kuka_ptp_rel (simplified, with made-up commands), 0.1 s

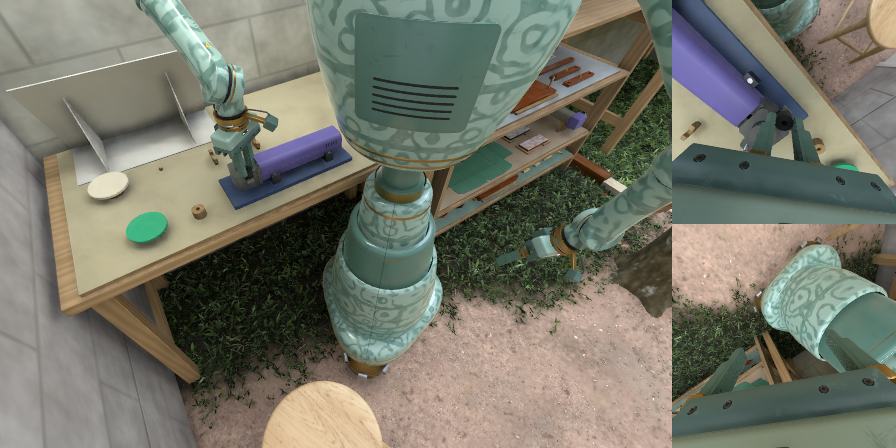R joints -31 40 -36 60 -53 27 -117, -23 -343 644, 11 44 -89, -53 78 32, 110. L joints 6 82 -123 130 -19 -65 -143, -95 360 876, 0 1 -100, -99 15 0, 23. Torso joints 455. Base. Camera -634 -12 1408, 61 17 -77, 26 -97 -1

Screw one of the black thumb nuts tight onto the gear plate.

R: PTP_REL {A1 -0.02, A2 0.02, A3 0.00, A4 0.05, A5 0.00, A6 -0.04, A7 0.04}
L: PTP_REL {A1 0.07, A2 0.03, A3 -0.03, A4 0.03, A5 0.05, A6 0.05, A7 -1.16}
L: GRIP(19.5)
